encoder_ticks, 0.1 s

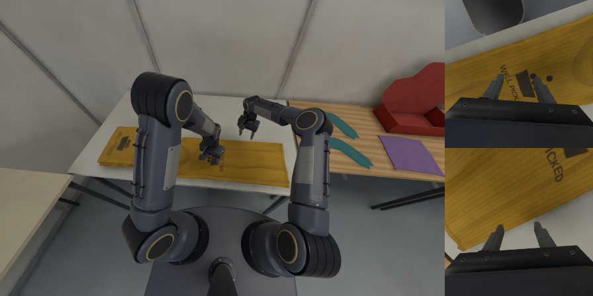R joints 0 71 24 57 -46 70 -125, 609 -80 106, -5 -1 -100, 37 93 -2, 60. L joints -34 49 -25 108 -1 34 -5, 421 96 116, -4 1 -100, 38 93 -1, 60. Torso joints 595. Base. Head 6 56. Camera 45 7 796, 55 6 -83, 10 -100 0
2045,2851,2327,2698,1521,2840,630,60,1661,2601,1766,3276,2034,2439,1993,60,595,0,0,2048,2113,2686

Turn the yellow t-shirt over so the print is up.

2022,2879,2336,2688,1504,2826,572,60,1595,2640,1758,3293,2082,2398,2108,60,595,0,0,2048,2113,2686
